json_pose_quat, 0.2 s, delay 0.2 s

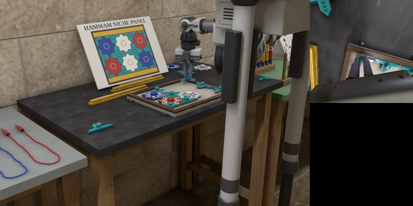R 714 -295 51, 0 0 -100, -87 -50 0, 11. Base. Camera -408 869 504, 71 -61 -34, -66 -75 -2
{"arm": {"position": [0.714, -0.295, 0.051], "rotation": [0.001, 0.866, -0.500, 0.001], "gripper": 0.011}, "base": [0.000, 0.000, 0.000]}

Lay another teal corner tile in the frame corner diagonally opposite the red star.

{"arm": {"position": [0.714, -0.295, 0.037], "rotation": [0.000, 0.868, -0.497, 0.001], "gripper": 0.022}}
